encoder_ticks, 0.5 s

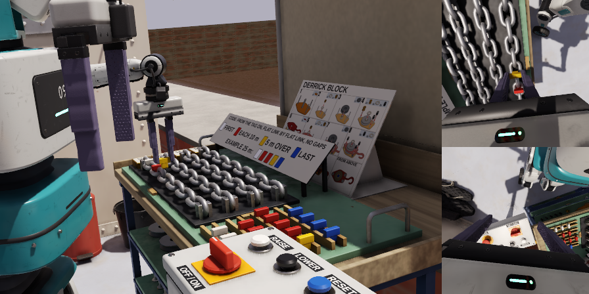R joints 143 58 -100 121 -48 105 -113, 289 -235 329, 0 0 -100, 0 100 0, 128. L joints 95 124 -90 124 -90 95 -62, 194 529 110, 0 0 -100, -89 -46 0, 33. Torso joints 382. Base. Camera 470 -797 454, -8 97 -24, 99 7 -8
3675,2706,905,3430,1507,3238,759,128,3127,3457,1024,3460,1023,3128,1342,33,382,0,0,2048

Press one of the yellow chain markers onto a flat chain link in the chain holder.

3676,2705,906,3428,1508,3239,759,128,3129,3459,974,3463,995,3088,1343,23,380,0,0,2048
